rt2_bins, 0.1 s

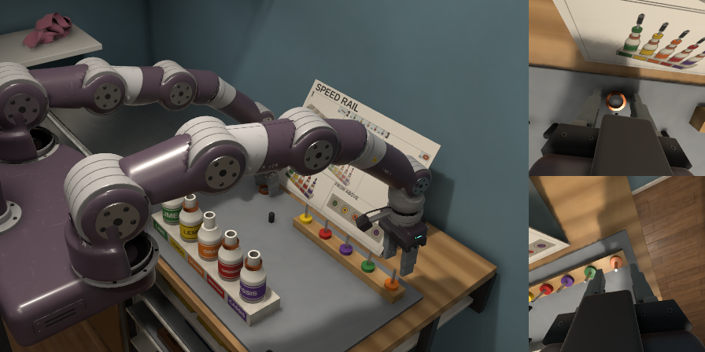R 625 -313 963, 9 -2 -100, -21 -98 1, 47. L 646 150 878, 16 -1 -99, -6 -100 0, 53. Base. Camera -188 -831 1806, 53 63 -57, 78 -62 4

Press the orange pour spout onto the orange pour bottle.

0 128 128 128 128 128 128 129 128 128 128 128 128 128 111 128 128 128
